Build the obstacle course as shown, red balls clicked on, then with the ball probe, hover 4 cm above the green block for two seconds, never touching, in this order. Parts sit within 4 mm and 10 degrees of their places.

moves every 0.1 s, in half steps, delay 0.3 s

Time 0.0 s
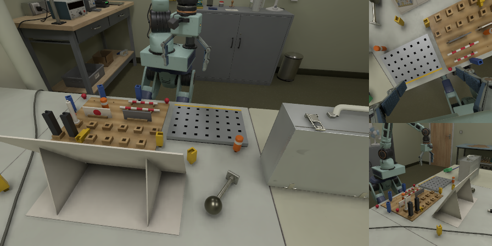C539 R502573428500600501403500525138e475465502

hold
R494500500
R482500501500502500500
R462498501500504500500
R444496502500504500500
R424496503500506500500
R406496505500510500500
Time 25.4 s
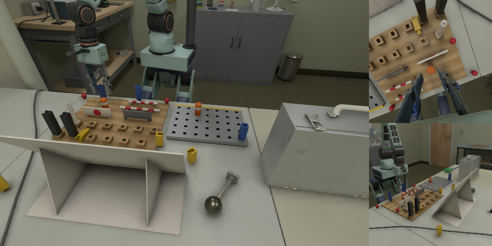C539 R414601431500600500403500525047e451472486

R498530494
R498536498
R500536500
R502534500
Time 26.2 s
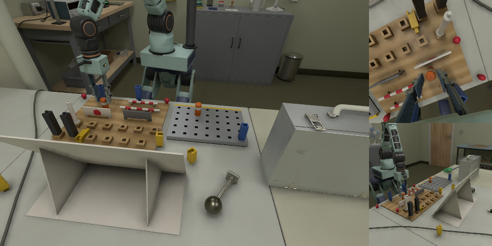C539 R414612430500600500403500526042e447477479

hold
R500500500502500500474
hold
hold
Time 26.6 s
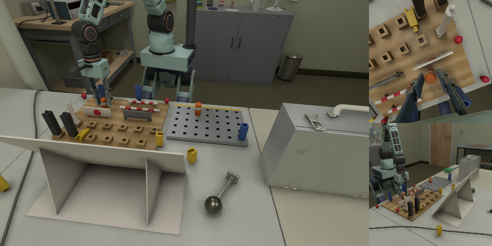C539 R414615430500600500403500526042e446478478

hold
hold
hold
hold
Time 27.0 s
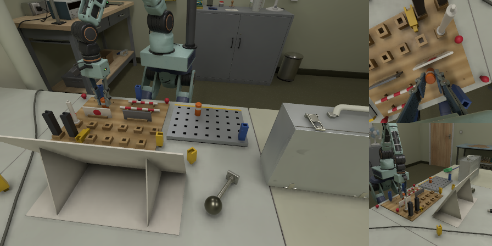C539 R414615430500600501403500526027e446478477

hold
R500488500
R502476500
R512458499
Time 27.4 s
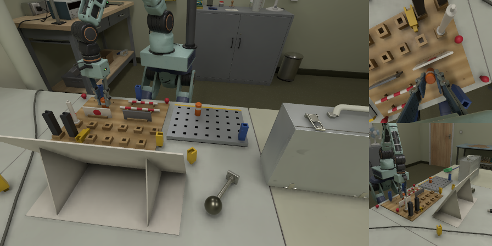C539 R414615430500600501403500526026e446478477

R524446496500498500500
R552446494
R579452488500496500500
R597466487500496500500
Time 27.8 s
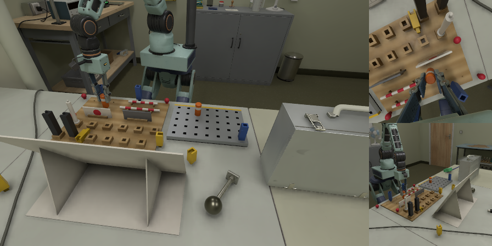C539 R415610430500600500403500526026e448476480

R603478487500496500500
R605488485500494498500
R605492485500494498500
R607496484500494498500
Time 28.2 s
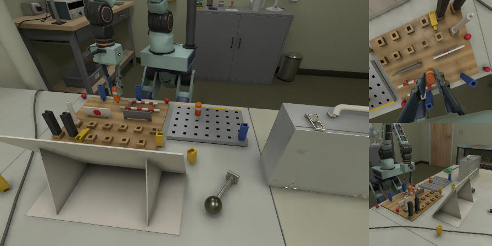C539 R433600428500600500403500523026e457471487

R609498484500494498500
R607500484500494498500
R603502485500494498500
R605502485
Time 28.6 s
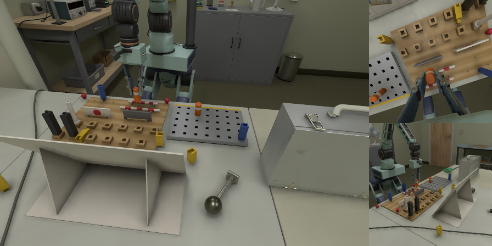C539 R456598424500600500402500519026e465469489

R605504485500496500500
R605508485500494500500
R603514485500494498500
R591518486
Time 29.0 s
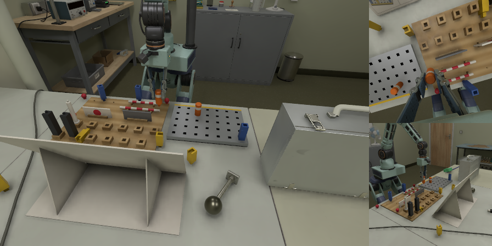C539 R479598421500600500401500515026e472470487

R575524489498498498500
R554532494
R532534496
R514530497500498498500
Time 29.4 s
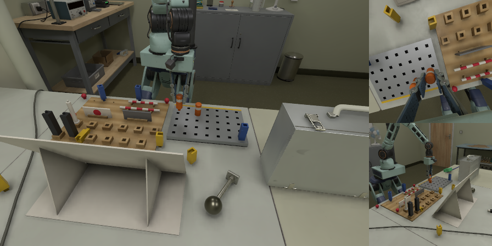C539 R499602418500600500401500512026e479473482

R504524500
R500514500
R500508500
R500504500
